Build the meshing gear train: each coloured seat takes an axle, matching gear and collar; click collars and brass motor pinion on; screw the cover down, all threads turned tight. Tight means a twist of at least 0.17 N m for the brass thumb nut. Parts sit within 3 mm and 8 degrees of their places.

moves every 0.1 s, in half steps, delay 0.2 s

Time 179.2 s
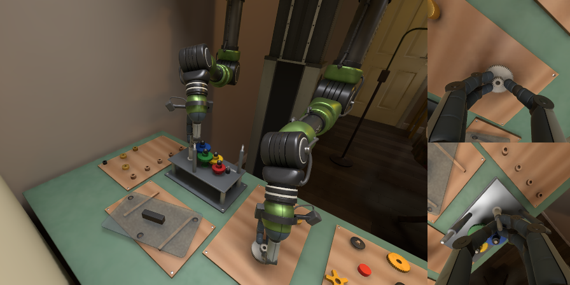C532 R489582380493600506479492597000t500493645i512510647m488504645e518548472 L536609312500600501485501401018t500518645i512483647m488483646e595546394

R501508503
hold
hold
R501510503 Lt500496501i500506500m500504501
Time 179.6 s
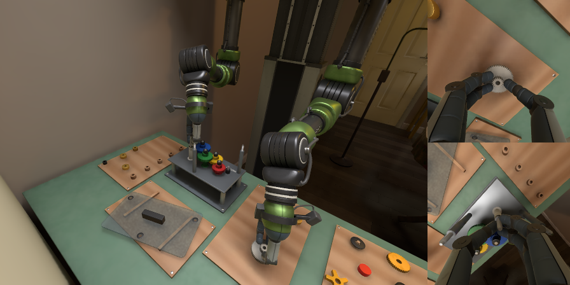C532 R489582380493600506479492597000t500493645i512510647m488504645e518548472 L536609312500600501485501401018t500518645i512483647m488483646e595546394

R501512503
R500512504 Lt500496500i500506500m500505500
Lt500494500i500506500m500506500
Lt500498499i500502499m500502499
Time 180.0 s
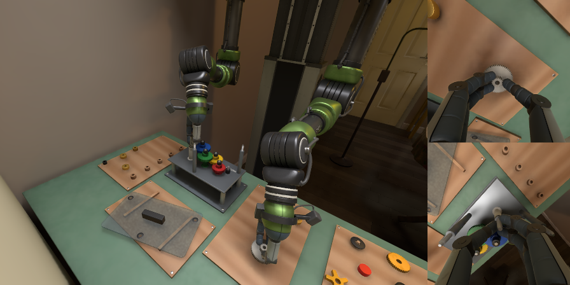C532 R489583380493600506479492597000t500493645i512510647m488504645e518548472 L536609312500600501485501401010t500514646i512487647m488486647e595546394

Lt500493497i500505497m500506497
R501504503 Lt500488494i500510495m500510495
R501500503 L499500502t500484492i500513494m500513494
Lt500485493i500512495m500512495
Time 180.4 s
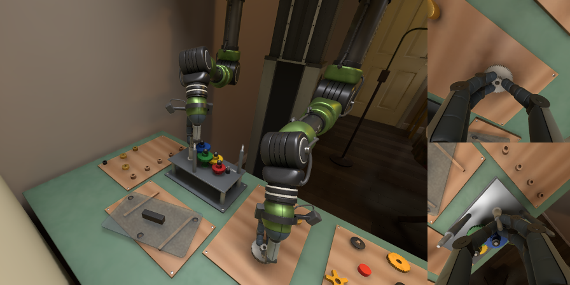C532 R489583380493600506479492597000t500493645i512510647m488504645e518548472 L536609312500600501485501401007t500513645i512489646m488488647e595546394

hold
Ri500491496 Lm500512495
hold
hold
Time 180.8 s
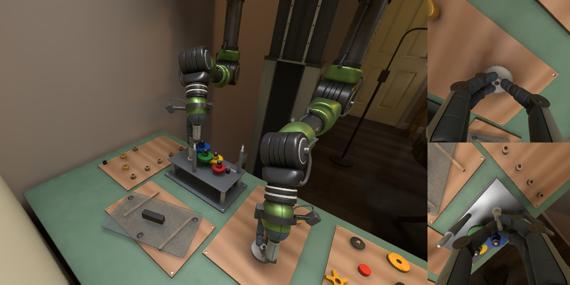C532 R489583380493600507479492597000t500493645i512510647m488504645e518549472 L536609312500600501485501401005t500511644i512490646m488488646e595547394

Rt500502499i500496498
Rt500501500i500500501m500500501
Rt500499500i500502500m500502500
Rt500497500i500503500m500503500
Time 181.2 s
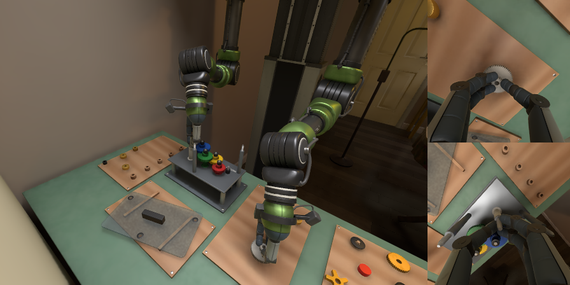C532 R489583380493600506479492597000t500493645i512510647m488504645e518548472 L536609312500600501485501401005t500511644i512490646m488488646e595547394

Rt500495500i500504500m500505500
Rt500493500i500505500m500506501
Rt500493500i500502500m500506501
R500500500t500493500i500500499m500505501
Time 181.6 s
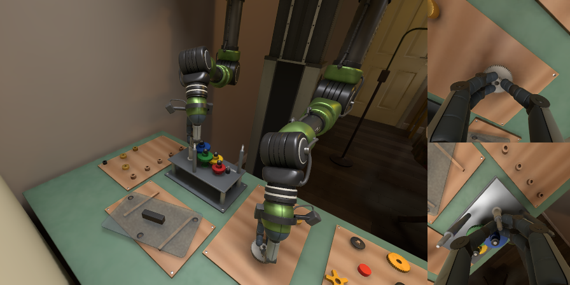C532 R489583380493600507479492597006t500489645i512514647m488509645e518548472 L536609312500600501485501401005t500511644i512490646m488488646e595547394

Ri500499500
Ri500499500
hold
Rt500503499i500497499m500498499
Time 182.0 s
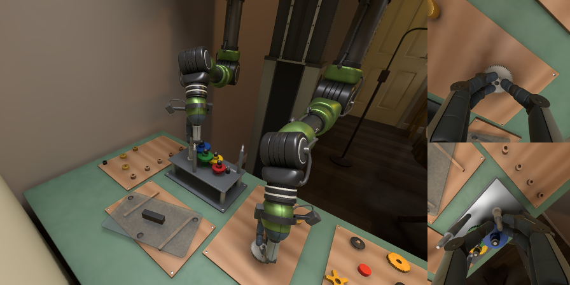C532 R489583380493600507479492597014t500483645i512515647m488513646e518548472 L536609312500600501485501401005t500511644i512490646m488488646e595547394

hold
hold
Rt500501500i500500499
Rt500501500i500499500
Rt500502500i500499500m500499500
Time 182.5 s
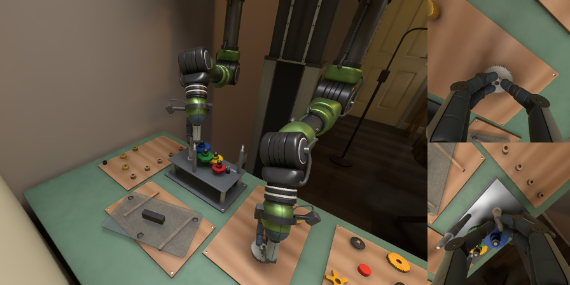C532 R489583380493600507479492597009t500485644i512512646m488511645e518548472 L536609312500600501485501401005t500511644i512490646m488488646e595547394

Ri500499500
Rt500498502i500502501m500503502
R501498503t500496502i500504501m500505502
R501484503m500504501 L500486504
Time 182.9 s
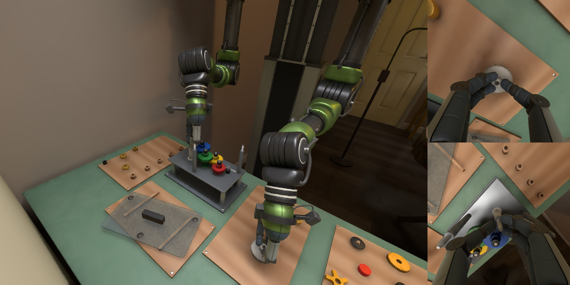C532 R489583380493600507479492597007t500487644i512512646m488511645e518548472 L536609312500600501485501401005t500511644i512490646m488488646e595547394

R501466503m500503500 L499468511
R496446502 L488448532
R489436503500502500500 L480432560500502500500
R460450505500506500500 L466426587500504500500
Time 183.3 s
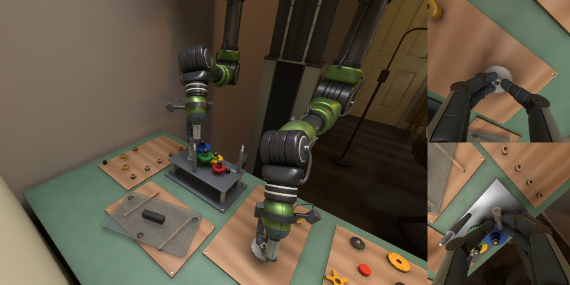C532 R489581380493600507479492597014t500484646i512515647m488515647e518548471 L536607312500600501485501401005t500511644i512490646m488488646e595547395

R429476508499512502500 L458424602500506500500
R397508510499514502500 L450428612500506500500
R377532513501514503500 L446434614500506500500
R370546513501512503500 L442438614502506501500
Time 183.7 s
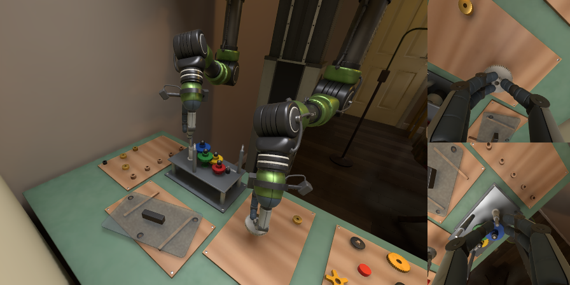C532 R482574381493600506482492598015t500483646i512515647m488516647e515548467 L530595326500600500483500401005t500511644i512490646m488488646e598548401

R368554514500510504500 L437440614503508499500
R368558514500508504500 L432440611503508499500
R368560514500506504500 L427440608503508499500
R368560514500504504500 L423442606502506501500
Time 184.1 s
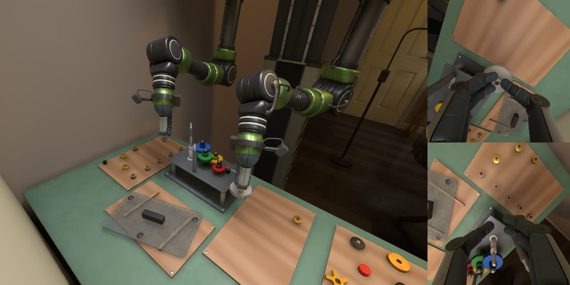C532 R463580382493599507488492599015t500483646i512515647m488516647e512547464 L522586342500600500480500402005t500511644i512490646m488488646e598548403

R368560514500504504500 L418442603502506501500
R368560514 L415444601502508501500t500487495m500513495
R370558513500502504500 L411448599503508499500
R371558512500502504500 L411456592503508499500
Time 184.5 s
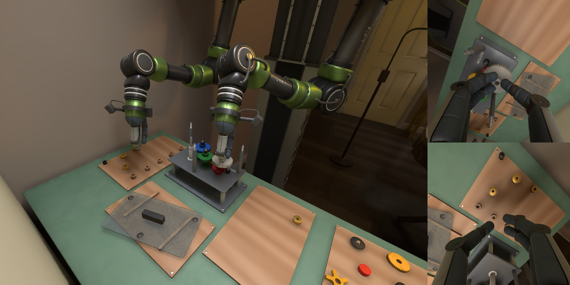C532 R439591384491599508492491599015t500483646i512515647m488516647e501545458 L507576361500600500476500403005t500511644i512490646m488488646e588546404

R376556512500504504500 L412468586503508499500
R395546511 L429486568
R419534509 L450506547500504500500
R452520507 L473512526
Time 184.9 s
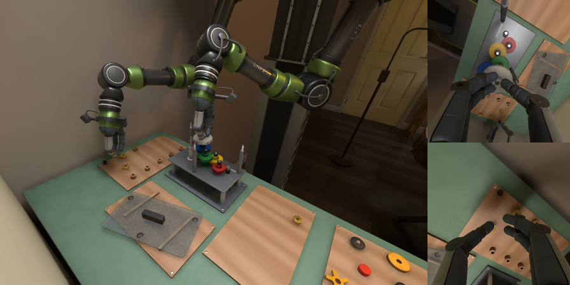C532 R418601386490599508494491599015t500483646i512515647m488516647e489540452 L493569375501600501471501404005t500512645i512490646m488489646e576543405

R477508503 L490510513
hold
hold
hold
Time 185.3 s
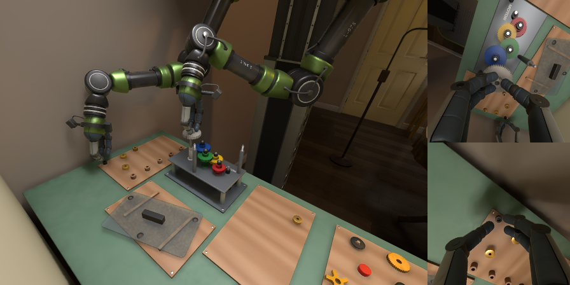C532 R409605387490599508494491599015t500483646i512515647m488516647e484537451 L487571380501600501470501405005t500512645i512490646m488489646e574542406

hold
hold
hold
R505496499
hold
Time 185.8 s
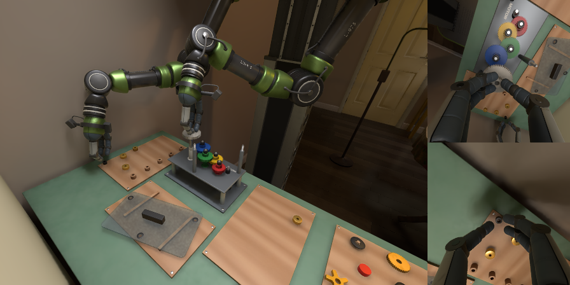C532 R409605387489599508494491599015t500483646i512515647m488516647e484537451 L487571380501600501470501405005t500512645i512490646m488489646e574542406

hold
hold
hold
R502506501 L503502499502502501500
R502514501501502503500 L501506498
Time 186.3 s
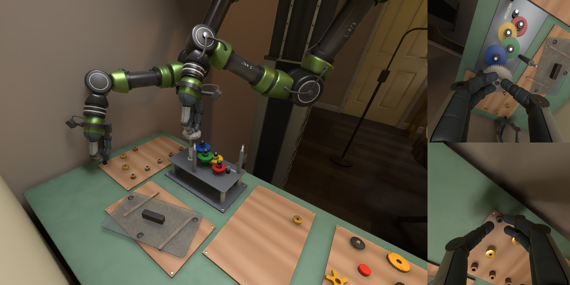C532 R409605387489599508494491599015t500483646i512515647m488516647e484537451 L487571380501600501470501405005t500512645i512490646m488489646e574542406

R502524501 L502510497
R503530502 L502512497
R503528502 L503514499
R503522499500500500500 L503514499
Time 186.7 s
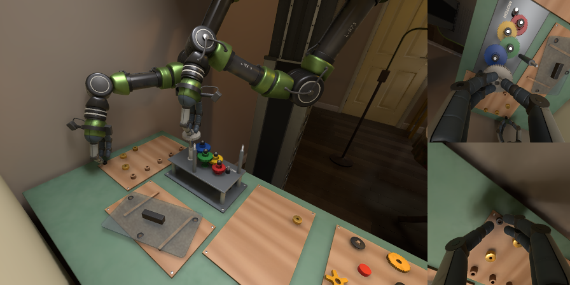C532 R409608387489599509495491599015t500483646i512515647m488516647e484537450 L487573379500600502469502405005t500512645i512490646m488489646e574542405

R506512490496500495500
R511504481493500492500
R517502475491500488500t500499500
R517500475489500487500
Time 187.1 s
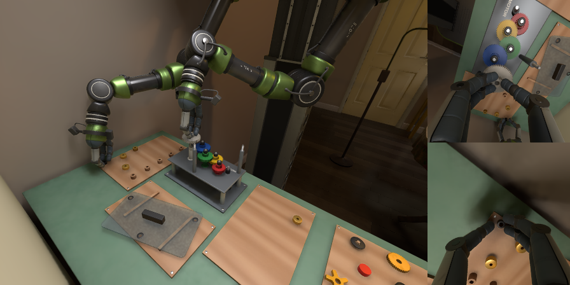C532 R410611386490599507495492600014t500485645i512515647m488516647e483537449 L487574379500600502469502405005t500512645i512490646m488489646e575543405

R516500477489500487500t500498500
R513498482491500488500 Lt500486493i500510496
R509500492
R506500501t500498501
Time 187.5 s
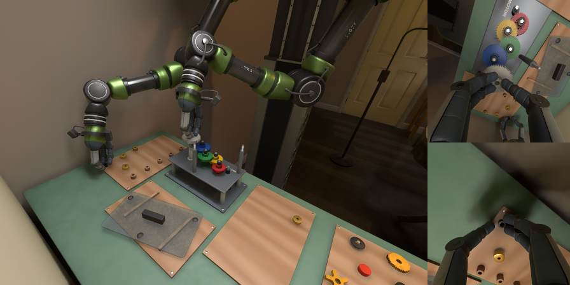C532 R412611382498600501495498600015t500484645i512515647m488516647e481535448 L487575379500600502469502405005t500512645i512490646m488489646e575543405

R504500505t500499500
R504500505t500501500
Rt500501500
hold
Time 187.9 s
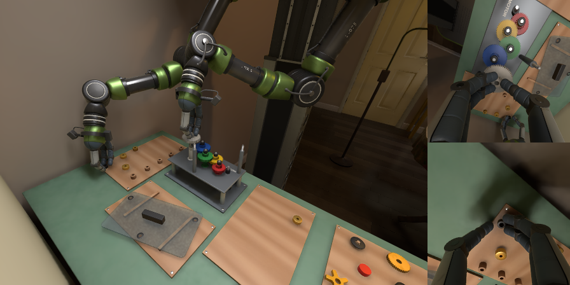C532 R412611382499600500495500600016t500482646i512515647m488515646e480535448 L487574379500600502469502405005t500511644i512490646m488488646e575543405

hold
Ri500495500m500496500 L502506501t500487495m500514494
L502512501
Ri500495500m500495500 L502524501
Ri500495500m500495500 L503530499
Ri500495500m500495500 L503530499
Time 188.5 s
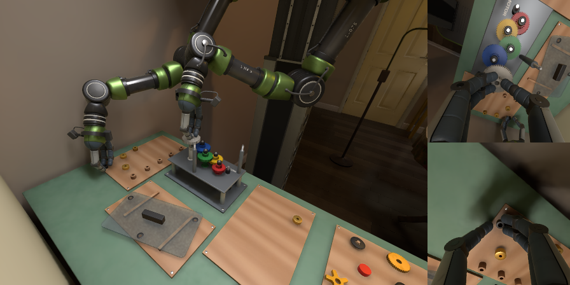C532 R412611382499600500495500600013t500482646i512511647m488512646e480535448 L487576379500600502469502405005t500511645i512490646m488489646e575543405

Ri500495500m500495500 L503528499
Ri500496500m500495500 L503524502
Rt500504498i500499499m500499499 L502522504
Rt500508497i500497498m500498498 L504524505
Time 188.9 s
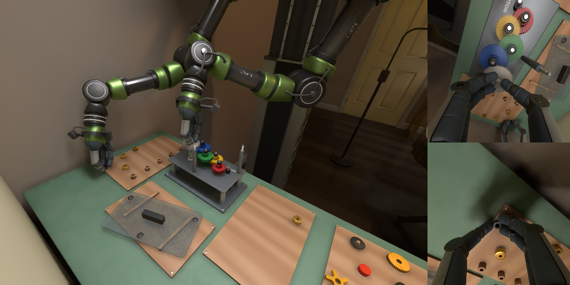C532 R412611382499600500495500600008t500482646i512506647m488507647e480535448 L487581379500600502469502405005t500511645i512490646m488489646e576543406

Rt500509497i500497498m500497498 L504524505
L503516502t500486493m500511495
Rm500498499 L503508502
L504502500
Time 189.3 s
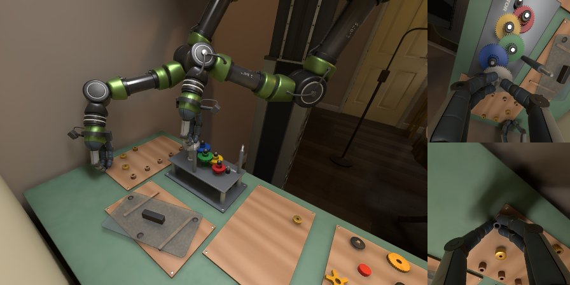C532 R412611382499600500495500600006t500482646i512505646m488505645e480535448 L487581379500600501469501405005t500511644i512490646m488489646e576543406

L503496499
hold
hold
hold
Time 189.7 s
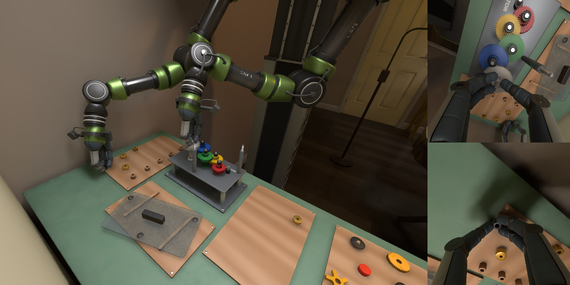C532 R412612381499600500495500600005t500483646i512505646m488506645e480535448 L487581379501600502469502405005t500511644i512490646m488488646e576543406

hold
hold
L503496502
L504496500
hold
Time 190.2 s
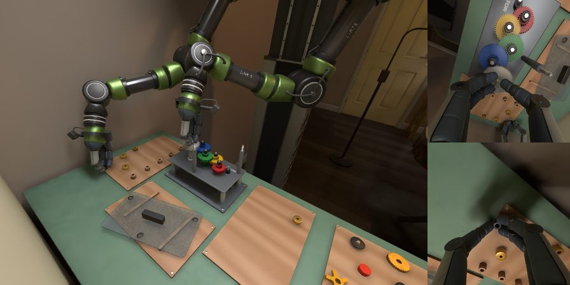C532 R412612381499600500495500600005t500483646i512505646m488506645e481535448 L487581379500600502469502405005t500511644i512490646m488488646e576543406

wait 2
Lt500490496i500509497m500509497
Lt500497499i500503499m500503499
Lt500501500i500499500m500499500
Lt500502500i500498500m500498500
Lt500503500i500497500m500497500
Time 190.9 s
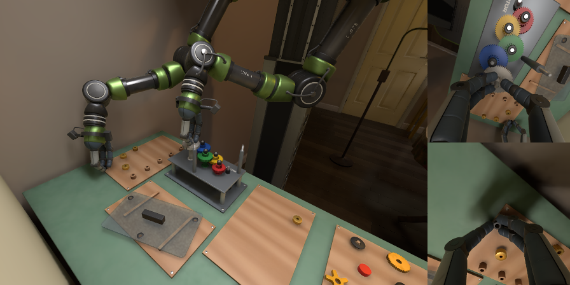C532 R412612381499600500495500600005t500483646i512505646m488506645e481535448 L487581379500600502469502405007t500512644i512489646m488487646e576543406

hold
hold
Lt500500499
Lt500499500
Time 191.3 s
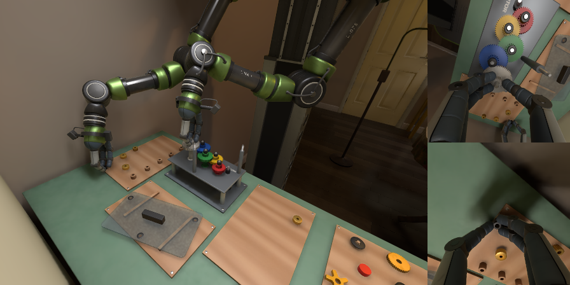C532 R412612381499600500495500600005t500483646i512505646m488506645e481535448 L487581379500600502469502405012t500515645i512487646m488484647e576543406

hold
hold
R512482502 L503482502t500506501i500493500m500495500
R524466502 L504462500t500507501
